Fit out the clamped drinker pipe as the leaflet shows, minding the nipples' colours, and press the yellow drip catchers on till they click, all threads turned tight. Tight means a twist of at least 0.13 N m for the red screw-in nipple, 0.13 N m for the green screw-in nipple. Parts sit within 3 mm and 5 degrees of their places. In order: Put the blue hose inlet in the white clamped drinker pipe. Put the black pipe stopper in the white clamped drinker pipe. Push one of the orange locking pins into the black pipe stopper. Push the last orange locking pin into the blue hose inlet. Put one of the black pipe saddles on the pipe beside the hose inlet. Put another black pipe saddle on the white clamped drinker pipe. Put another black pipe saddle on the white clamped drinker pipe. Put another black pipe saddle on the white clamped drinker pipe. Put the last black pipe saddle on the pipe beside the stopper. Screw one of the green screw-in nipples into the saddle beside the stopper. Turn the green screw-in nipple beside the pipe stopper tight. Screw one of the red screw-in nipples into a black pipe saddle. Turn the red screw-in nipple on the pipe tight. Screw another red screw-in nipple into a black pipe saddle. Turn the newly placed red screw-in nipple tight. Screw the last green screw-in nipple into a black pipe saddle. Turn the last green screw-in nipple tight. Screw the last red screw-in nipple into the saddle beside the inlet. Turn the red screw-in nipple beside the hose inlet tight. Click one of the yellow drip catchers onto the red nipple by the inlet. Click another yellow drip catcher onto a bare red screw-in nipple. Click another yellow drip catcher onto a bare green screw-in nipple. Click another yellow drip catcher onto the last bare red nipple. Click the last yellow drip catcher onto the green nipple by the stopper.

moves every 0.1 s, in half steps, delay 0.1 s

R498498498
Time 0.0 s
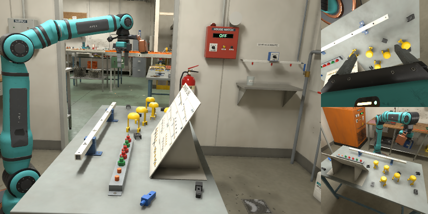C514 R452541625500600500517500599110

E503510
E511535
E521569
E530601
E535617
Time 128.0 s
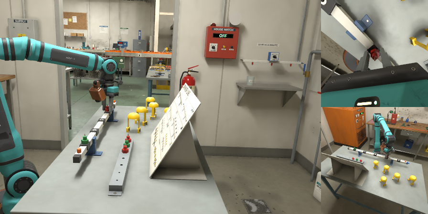C514 R437597592500600500595500470032

R498498498500356500500
R498498500500356500500
R498498500500354498500
R498498499501354498500
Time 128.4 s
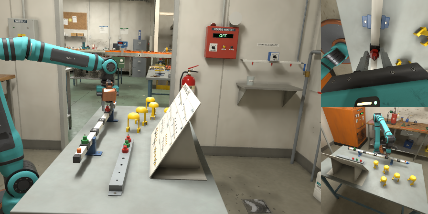C514 R437597592499600500588501547032

R498498499501354498500
R499498499500354500500
R499498498500354500500
R498498501500354500500
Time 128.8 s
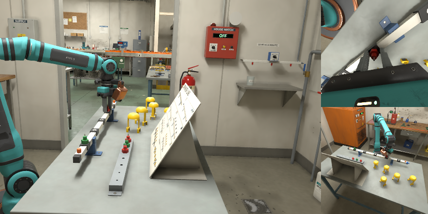C514 R437597592500600500525500597032

R498498500500354500500
R498498500500354500500
R498498499500354500500
R498498499500354500500
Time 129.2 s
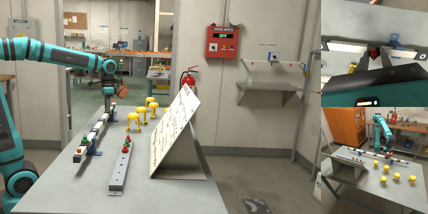C514 R437597592500600499447500585032

R498498499502354501500
R499498498501354502500
R499498498500354500500
R498498499500354500500
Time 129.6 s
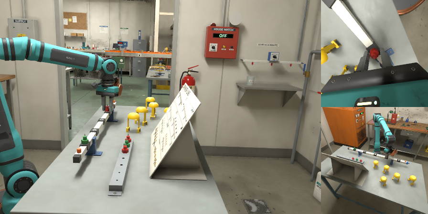C514 R437597592500600500400500509032

R498498500500356500500
R498498500500356500500
R498498499500354500500
R498496499500358500500
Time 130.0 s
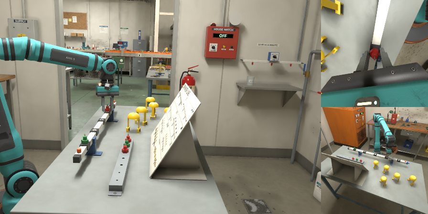C514 R437597592500600500419500442032

R497496500500374500500
R498498501500400500500
R498498501500436500500
R497498499500468500468
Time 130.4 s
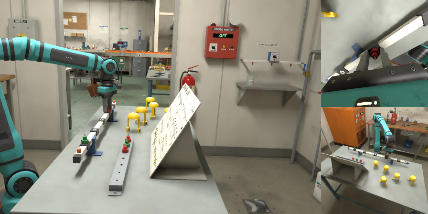C514 R437597592500600500473500404032

R498498499
hold
hold
R498498502500510500500
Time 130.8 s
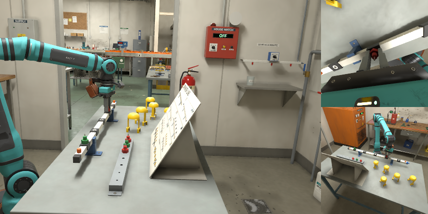C514 R437597592500600500482500402022

R498498502500536500500
R498498502500568500500
R499498502500602500500
R499498503500626500500
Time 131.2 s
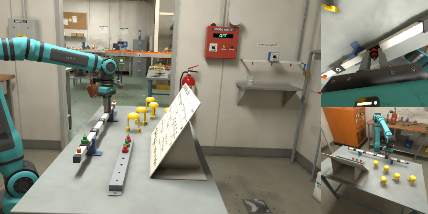C514 R437597592500600500462500408022

R499498503500640500500
R498498501500646500500
R499498501500648500500
R499498502500648500500
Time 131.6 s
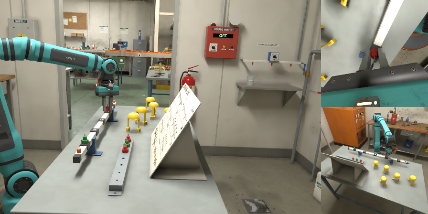C514 R437597592500600500409500459022

R499498502500648500500
R498498502500648500500
R498498502500648500500
R499498502500650500500
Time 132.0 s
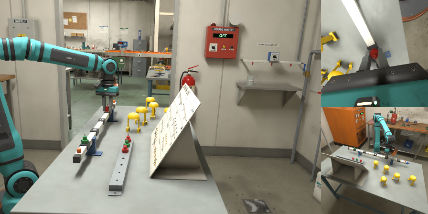C514 R437597592500600500408500539022

R498498501500650500500
R498496501500648500500
R499496502500648500500
R499496502500648500500
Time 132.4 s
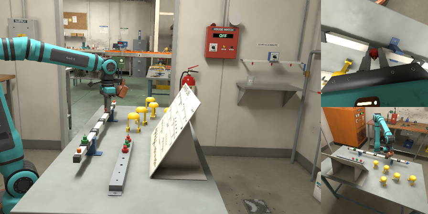C514 R437597592499600500466500594022

R498496501500648500500
R498496502500648500500
R498496502500648500500
R499496503500648500500
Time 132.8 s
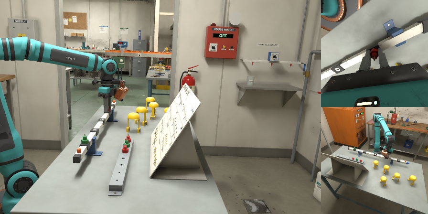C514 R437597592500600500545500589022

R498496501500648500500
R499496501500648500500
R499496502500648500500
R499496502500648500500
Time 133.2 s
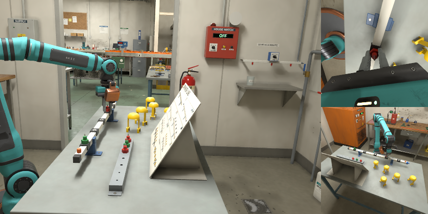C514 R437597592500600500596500528022

R498496502500646500500
R498496502500630500500
R498496502500608500500
R499496503500570500500
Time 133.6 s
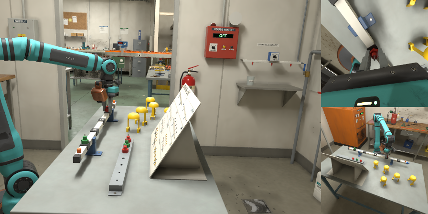C514 R437597592500600500588500453022

hold
hold
hold
hold
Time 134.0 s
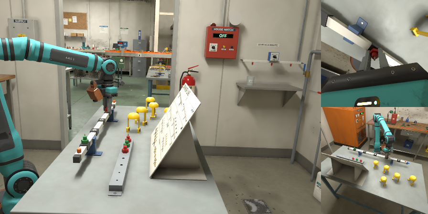C514 R437597592500600500576500435022

R498496501500502500510
hold
hold
R497498500500482500500
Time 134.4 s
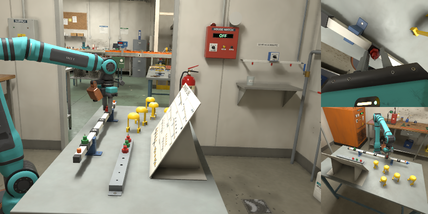C514 R437597592500600500575500434032

R497498500500454500500
R497498500500418500500
R498498501500388500500
R500498500500368500500
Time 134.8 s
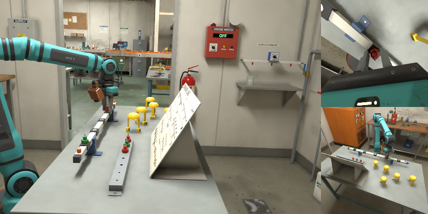C514 R437597592500600500590500457032

R500498500500358500500
R498498498500356500500
R498498500500354500500
R496498499500354500500
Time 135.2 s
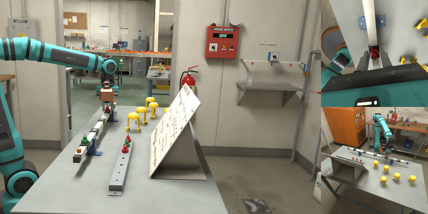C514 R437597592500600500594500533032

R498498499501354498500
R498498499501354498500
R499498498502354499500
R497498499500354500500
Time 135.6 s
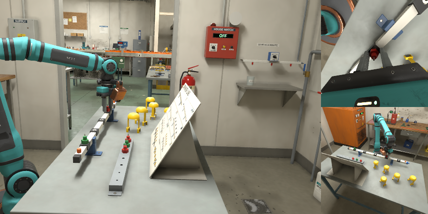C514 R437597592500600500540500592032

R497498499500354500500
R498498500500354500500
R498498500500354500500
R498498499500354500500
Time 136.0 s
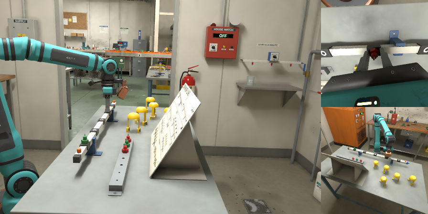C514 R437597592500600500460500592032

R498498499500354500500
R498498499500354500500
R497498500500356500500
R497498499500356500500
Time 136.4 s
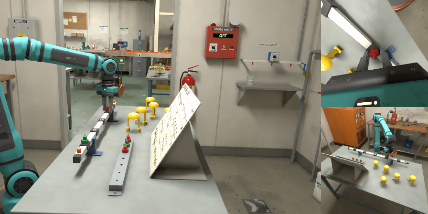C514 R437597592500600499406500534032

R498498500500354500500
R498496500500354500500
R498498500500354500500
R498498499499354502500
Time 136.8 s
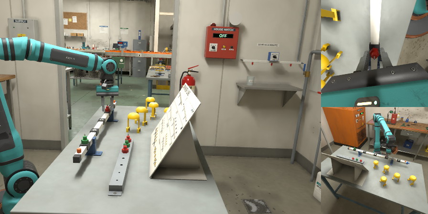C514 R437597592501600500411500455032

R498498499499364502500
R499498499501380501500
R499498498500410500500
R497498499500446500500
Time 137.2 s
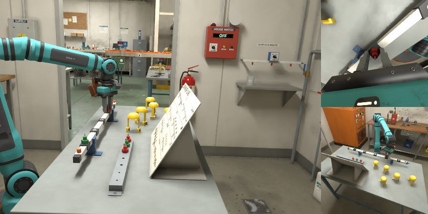C514 R437597592500600500465500406032

R498498501500476500468
hold
hold
hold
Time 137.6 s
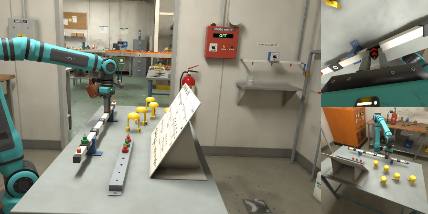C514 R437597592500600500481500402022

R500498502500516500500
R500498502500544500500
R500498502500578500500
R499498502500610500500
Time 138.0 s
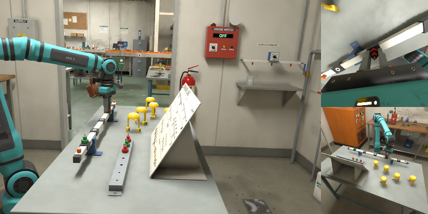C514 R437597592500600500463500407022

R499498503500632500500
R498498501500644500500
R498498501500646500500
R499498502500648500500
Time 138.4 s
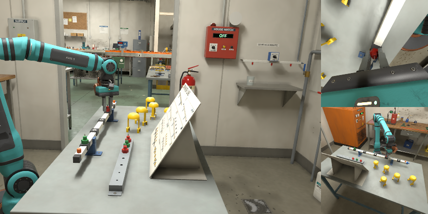C514 R437597592500600500410500457022

R499496502500648500500
R500496502500648500500
R498496502500648498500
R498496502500648498500
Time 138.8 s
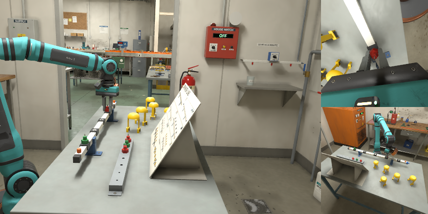C514 R437597592500600500411500545022

R498496501499648498500
R498496501499648498500
R499496501499648499500
R499496502498648499500
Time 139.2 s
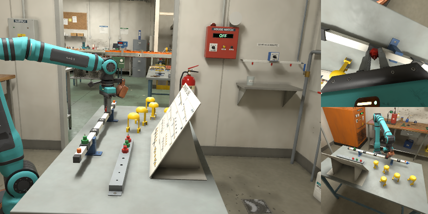C514 R437597592500600500462500593022

R497496501498648499500
R498496502500648500500
R498496502500648500500
R498496502500648500500
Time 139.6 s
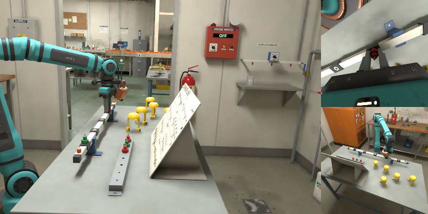C514 R437597592500600500542500591022

R499496503500648500500
R497496502500648500500
R497496503500648500500
R498496503500648500500
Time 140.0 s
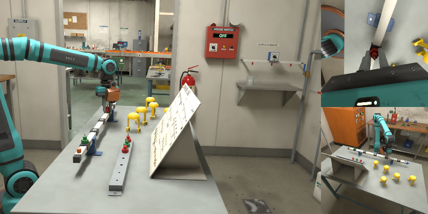C514 R437597592500600500595500532022

R499496504500648500500
R498496504500640500500
R498496502500624500500
R499496502500596500500
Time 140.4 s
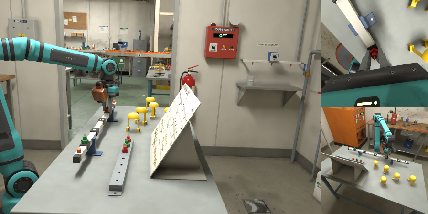C514 R437597592500600500590500456022

R499496503500560500500
hold
hold
hold
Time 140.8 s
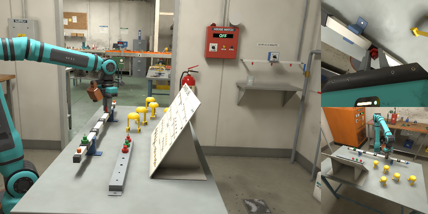C514 R437597592500600500576500435022

hold
R500496503500500500510
hold
hold
hold
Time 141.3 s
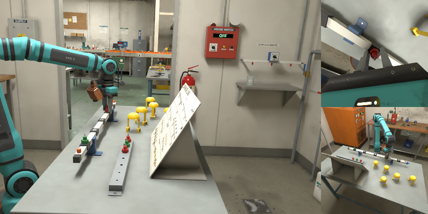C514 R437597592500600500576500435032

R497498500500498500500
R497498500500476500500
R497498500500444500500
R497498500500406500500
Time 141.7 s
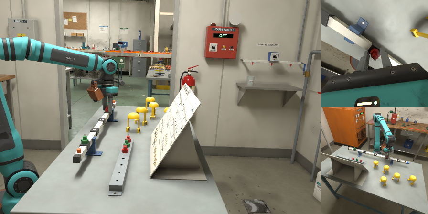C514 R437597592500600500582500443032

R497498499500378500500
R497498499500362500500
R498498499500356500500
R498498498500352500500
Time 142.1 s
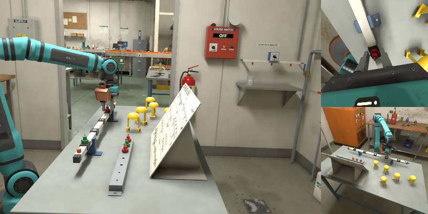C514 R437597592500600500599500511032

R498498500500352500500
R498498499500352500500
R498498499500352500500
R499496499501352499500
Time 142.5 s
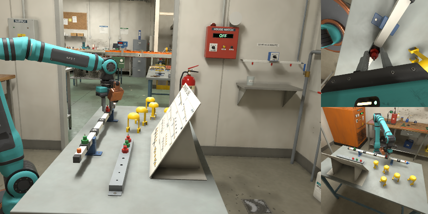C514 R437597592500600499559501581032

R499496498502352499500
R497498499502352499500
R498498500500352500500
R498498500500358500500
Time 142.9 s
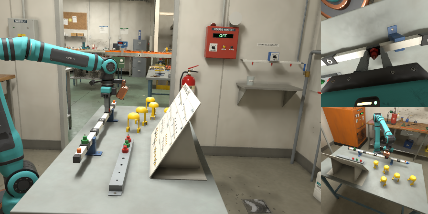C514 R437597592500600500480500598032

R498498500500374500500
R498498499500400500500
R498498499500438500500
R499498499500470500468
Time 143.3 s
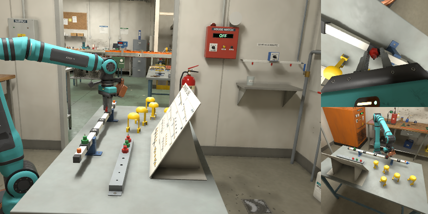C514 R437597592500600500427500569032

hold
hold
hold
R497498500500510500500
R497498500500534500500
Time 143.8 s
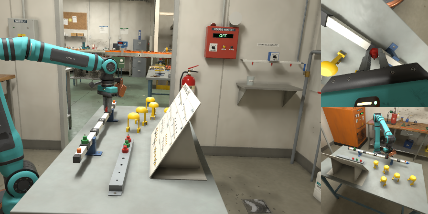C514 R437597592500600500424500565022

R497498500500564500500
R497498500500598500500
R497498500500620500500
R497498501500634500500
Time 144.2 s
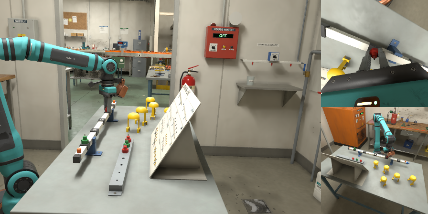C514 R437597592500600500453500588022

R497498501500638500500
R498498502500640500500
R496498502500640500500
R496498503500640500500
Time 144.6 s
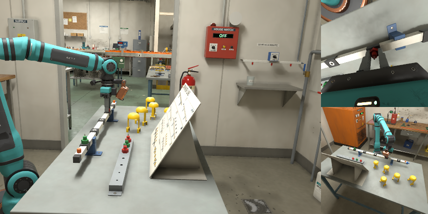C514 R437597592500600500527500596022

R497498503500638500500
R497498502502638499500
R497498503501640499500
R498498503501640498500
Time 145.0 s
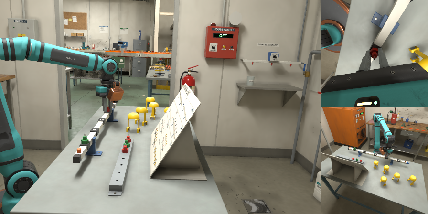C514 R437597592499600500591501542022

R498498504501634498500
R499496504500618498500
R498496504500592498500
R498496504500558498500
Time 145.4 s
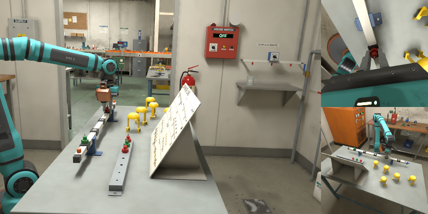C514 R437597592500600500598500482022

hold
hold
hold
hold
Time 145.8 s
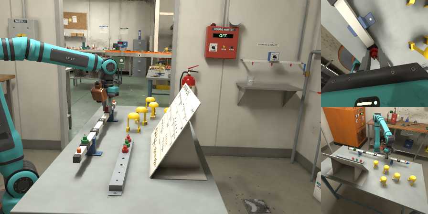C514 R437597592500600500594500467022

R499496504500504500514
hold
R499498503
hold
